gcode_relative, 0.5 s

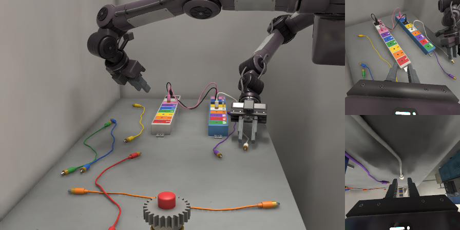R 298 111 29, -18 77 -62, -97 -23 0, 27. L 626 164 169, -18 -69 -70, -97 26 0, 27. Base. Camera -12 1230 437, 43 -86 -28, -90 -44 -1

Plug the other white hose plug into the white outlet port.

T1 G91 G1 X-1.9 Y8.1 Z-13.0
T2 G91 G1 X-0.1 Y0.0 Z0.1
